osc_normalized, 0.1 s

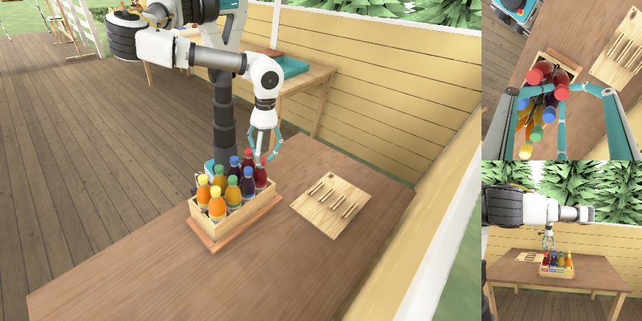R 568 -191 216, 3 1 -100, 99 13 3, 36, tips 0 -24 199, 21 12 199, -22 13 199. Base. Camera 1005 -591 721, -62 44 -66, 57 82 2

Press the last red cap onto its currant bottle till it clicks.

[0.001, 0.002, 0.037, -0.002, 0.015, 0.000, 0.57, 0.000, 0.000, 0.000, 0.000, 0.000, 0.000, 0.000, 0.000, 0.000, 0.000, 0.000, 0.000]
